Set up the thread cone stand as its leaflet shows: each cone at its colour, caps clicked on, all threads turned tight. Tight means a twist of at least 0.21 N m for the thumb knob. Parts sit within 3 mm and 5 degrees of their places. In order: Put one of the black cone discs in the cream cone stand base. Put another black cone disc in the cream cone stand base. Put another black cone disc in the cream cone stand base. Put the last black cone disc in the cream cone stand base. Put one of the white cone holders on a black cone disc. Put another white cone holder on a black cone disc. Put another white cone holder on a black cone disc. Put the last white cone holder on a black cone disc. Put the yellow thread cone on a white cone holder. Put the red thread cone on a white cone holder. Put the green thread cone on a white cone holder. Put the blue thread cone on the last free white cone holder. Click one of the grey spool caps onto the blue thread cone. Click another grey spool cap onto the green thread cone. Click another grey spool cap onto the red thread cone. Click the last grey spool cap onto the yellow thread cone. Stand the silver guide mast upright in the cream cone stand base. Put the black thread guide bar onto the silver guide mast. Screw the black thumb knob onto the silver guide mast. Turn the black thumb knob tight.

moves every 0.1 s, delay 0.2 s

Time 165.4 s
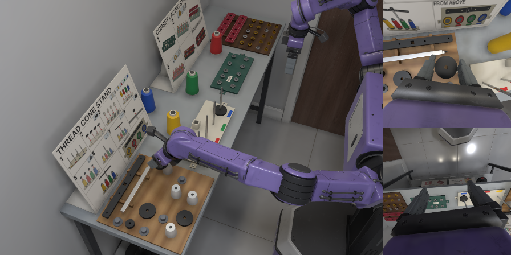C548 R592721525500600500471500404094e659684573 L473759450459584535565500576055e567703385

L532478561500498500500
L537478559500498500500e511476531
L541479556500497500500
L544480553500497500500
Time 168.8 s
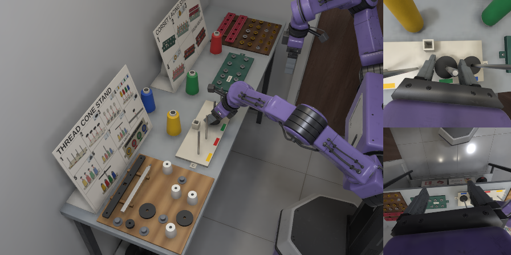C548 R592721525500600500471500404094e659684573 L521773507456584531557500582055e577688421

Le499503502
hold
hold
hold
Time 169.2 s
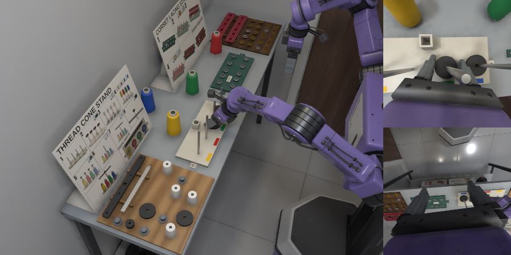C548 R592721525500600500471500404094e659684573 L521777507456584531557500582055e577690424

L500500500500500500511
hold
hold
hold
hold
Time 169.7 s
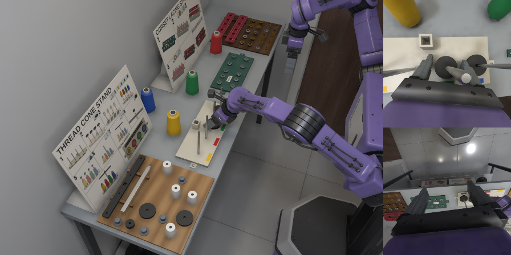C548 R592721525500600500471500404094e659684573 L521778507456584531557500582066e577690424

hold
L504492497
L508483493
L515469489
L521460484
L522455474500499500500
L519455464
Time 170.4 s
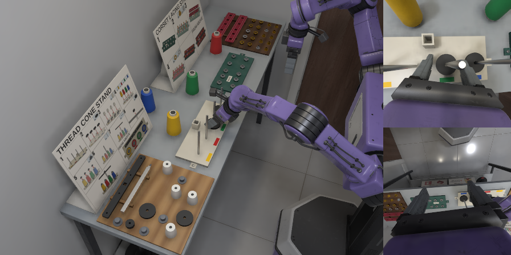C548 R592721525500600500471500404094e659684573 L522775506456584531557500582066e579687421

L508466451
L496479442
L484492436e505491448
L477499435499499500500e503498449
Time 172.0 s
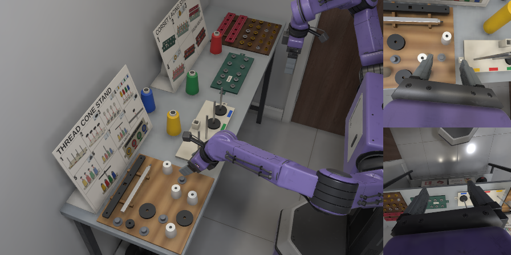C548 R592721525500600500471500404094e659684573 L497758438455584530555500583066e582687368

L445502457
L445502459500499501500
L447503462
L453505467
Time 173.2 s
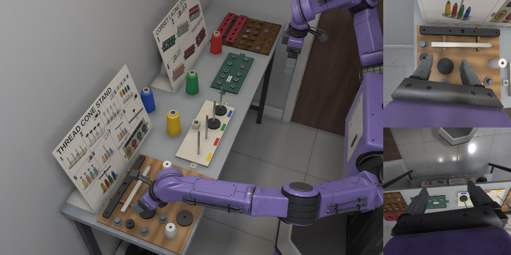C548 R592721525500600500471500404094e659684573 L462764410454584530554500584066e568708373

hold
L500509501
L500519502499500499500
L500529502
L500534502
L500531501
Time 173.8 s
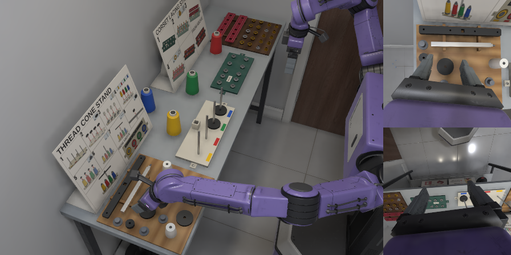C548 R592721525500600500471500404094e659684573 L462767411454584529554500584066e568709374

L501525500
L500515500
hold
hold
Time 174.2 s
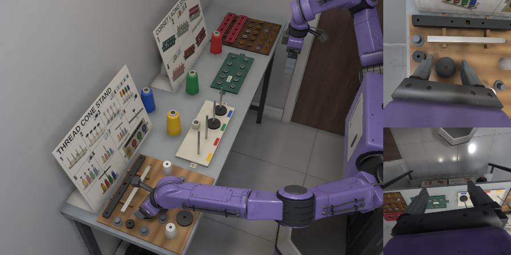C548 R592721525500600500471500404094e659684573 L462776411454584529554500584066e567713374

hold
L500500500500500500496
hold
L500500500500500500496
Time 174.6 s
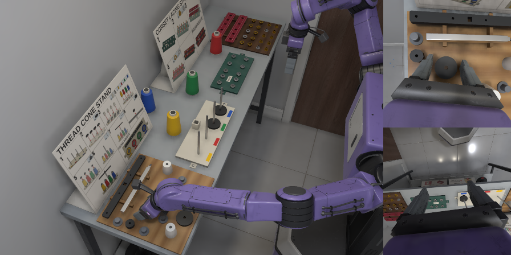C548 R592721525500600500471500404094e659684573 L462778411454584529554500584066e566714374

hold
L501500500500500500496
hold
L500500499500500500496
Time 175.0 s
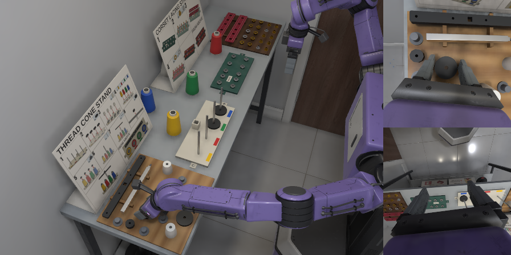C548 R592721525500600500471500404094e659684573 L462779411454584529554500584058e566714374

hold
L500500500500500500496
hold
hold
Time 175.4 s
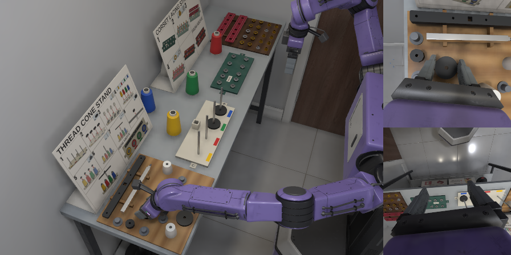C548 R592721525500600500471500404094e659684573 L462779411454584529554500584053e567714374

L500500500500500500505
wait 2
L500490501e502493501
L501478503e502488501
L502463510e504480504
L504453519500501500500e504476508
L506454536
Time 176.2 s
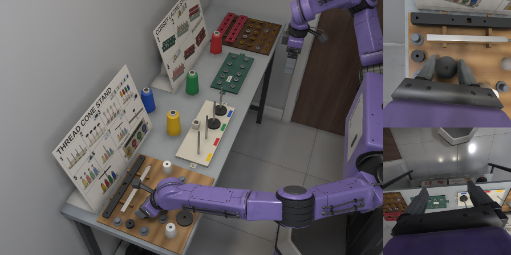C548 R592721525500600500471500404094e659684573 L462776411454584529554500584053e567713374

L509460550500501500500
L513469562
L517474566
L523478567500501500500
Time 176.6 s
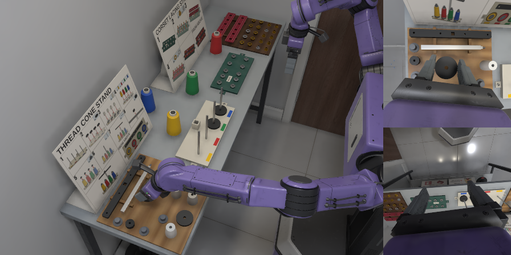C548 R592721525500600500471500404094e659684573 L463764418454584529554500584053e568705378

L527479565
L532479563
L536479561500501500500e511473522
L540479559
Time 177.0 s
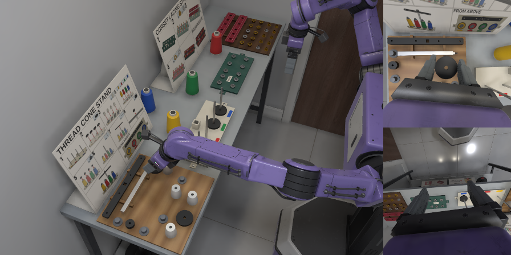C548 R592721525500600500471500404094e659684573 L470754442455584529555500584053e569698386

L544480556
L548480553
L550481551501501500500
L552481549
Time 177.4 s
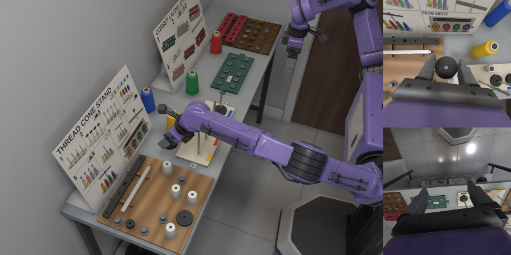C548 R592721525500600500471500404094e659684573 L482748461454584530555501583053e572690393

L554482547e521475519
L553483543500501499500e522476520
L549487537
L537499527
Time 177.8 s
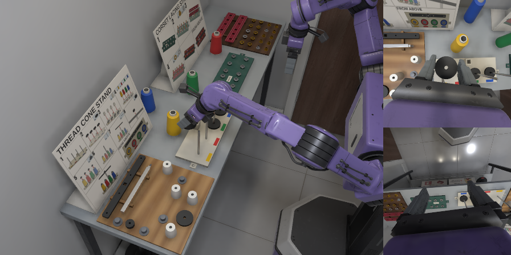C548 R592721525500600500471500404094e659684573 L499741478454584531556500583053e578681399

L523510516500501500500
L511513507
hold
hold
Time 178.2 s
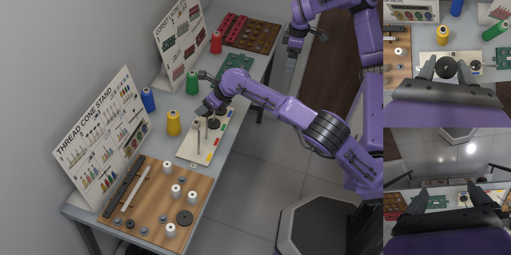C548 R592721525500600500471500404094e659684573 L512740488455584531557500582053e583676404

hold
hold
hold
L500500500
hold
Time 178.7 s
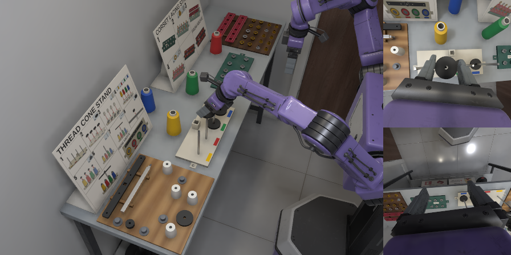C548 R592721525500600500471500404094e659684573 L513742489455584531557500582053e583676404

hold
L500504500
L500509500
L500513500
L500515500
L500519499
L500525499
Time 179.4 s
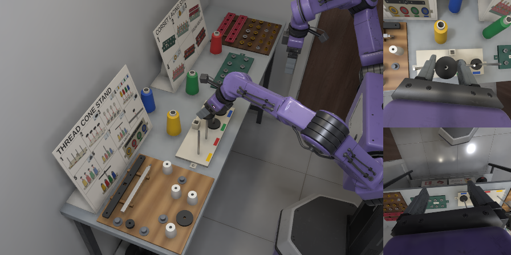C548 R592721525500600500471500404094e659684573 L513744489455584531557500582053e583677404

L500535500
L500543500
L500549500
L500552499e492512516
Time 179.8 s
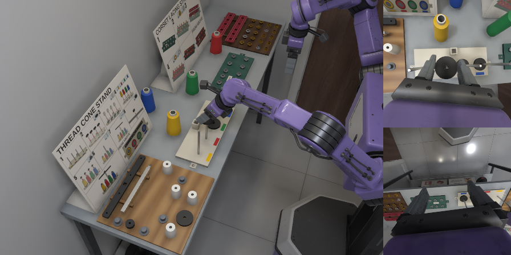C548 R592721525500600500471500404094e659684573 L513752488455584531557500582053e581678405

L501548499500500500500
L501542499
L500532499
L500523500
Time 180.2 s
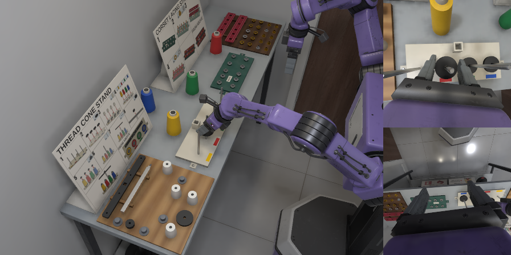C548 R592721525500600500471500404094e659684573 L513766488455584531557500582053e578682410

L500514500
hold
hold
hold
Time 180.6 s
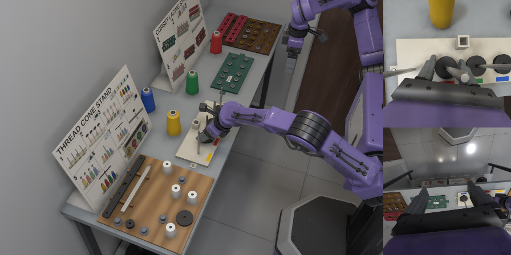C548 R592721525500600500471500404094e659684573 L513777488455584531557500582053e577685413

hold
L500500500500500500513
hold
hold
hold
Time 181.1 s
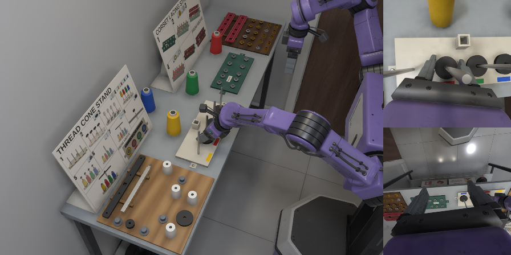C548 R592721525500600500471500404094e659684573 L513777488455584531557500582053e577685413

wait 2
L506494495500497500500
L512488489500494500500
L520479480500490500500
L524474471500486500500
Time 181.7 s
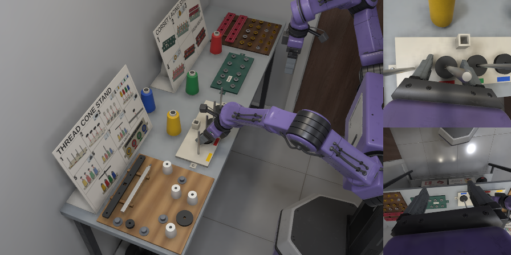C548 R592721525500600500471500404094e659684573 L514777488455584530556500583066e577685413

L523471461500482500500
L518471451499479500500e537465486
L508475443499477500500e533471483
L498480438499477499500e526479480
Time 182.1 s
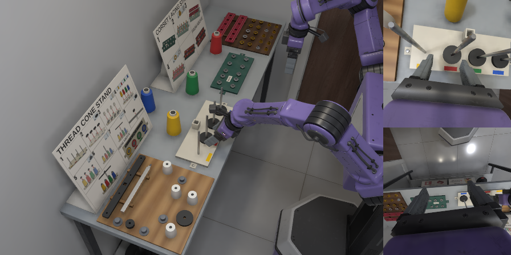C548 R592721525500600500471500404094e659684573 L521769478450584523542500591066e586675411

L487486436500477499500
L478491435500478499500
L472495435500479500500
L470497435499480500500
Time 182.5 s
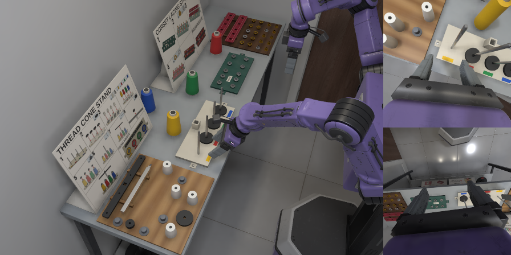C548 R592721525500600500471500404094e659684573 L520762459446584510518500598066e595667404

L470497435499480500500
L470497435499480500500e495502486
L470497436499480500500e494504488
L470497436500480500500e493505488
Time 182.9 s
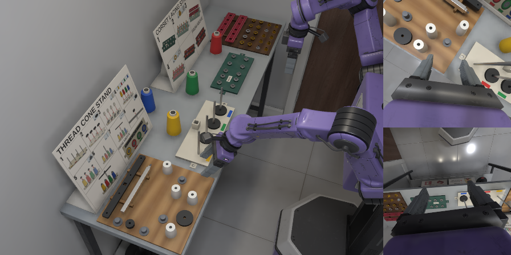C548 R592721525500600500471500404094e659684573 L512761441446584499499500600066e595667398

L470497436500481500500
L470498437500481500500
L473500441499482500500
L477504449499483500500
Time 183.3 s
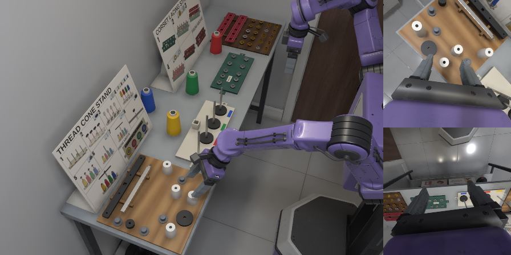C548 R592721525500600500471500404094e659684573 L502760420447584487477500597066e593668393

L484509464499486501500
L491515479499490501500
L496513491
L499508497500497500500
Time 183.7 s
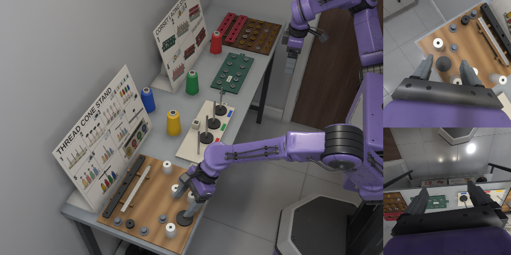C548 R592721525500600500471500404094e659684573 L494762402451584477457500590066e589672389

L500502499500499500500
hold
L500500500
hold
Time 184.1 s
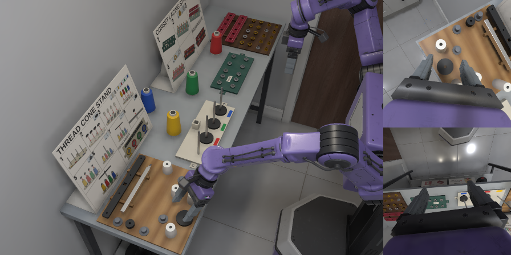C548 R592721525500600500471500404094e659684573 L493764400452584475454500589066e586673391

hold
L500509501
L500519501e493505508
L500529501e489509511
L499534501e487511512
L500532501e488511510
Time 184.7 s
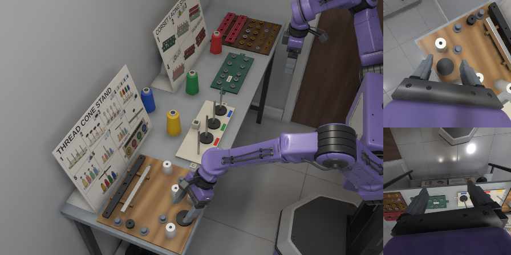C548 R592721525500600500471500404094e659684573 L493766401452584475454501589066e586674391

L500526500e490509508
L500515500e494506505
L500507500
hold
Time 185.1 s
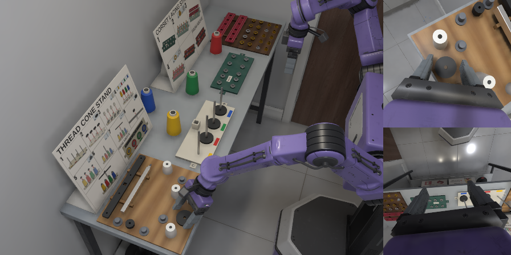C548 R592721525500600500471500404094e659684573 L493778401452584474454501589066e581678395

hold
L500500500501500500496
hold
L500500500500500500496
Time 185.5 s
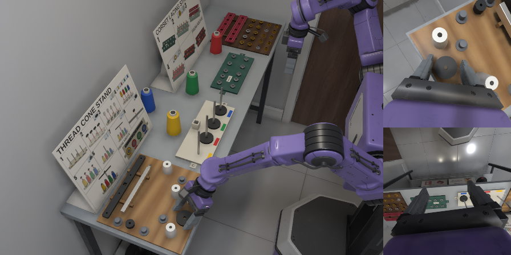C548 R592721525500600500471500404094e659684573 L493779401452584475454501589066e581678396

hold
L501500500500500500496
hold
L500500500500500500496
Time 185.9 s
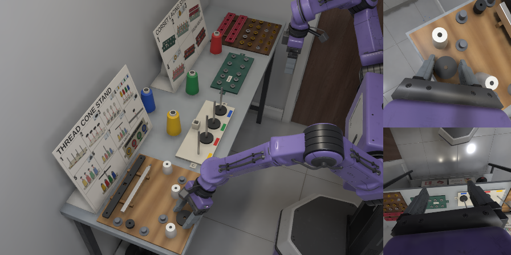C548 R592721525500600500471500404094e659684573 L493779401452584475454500589055e581678395

hold
L500500500500500500496
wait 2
L500490500500502500500
L501480503500503500500
L502465509500506500500
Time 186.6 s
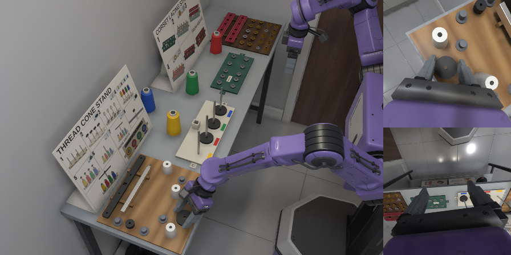C548 R592721525500600500471500404094e659684573 L493779401452584475454500589054e581678395

L503455519500507500500
L505452533500509500500
L508455545500510500500e519484505
L510462556500511500500
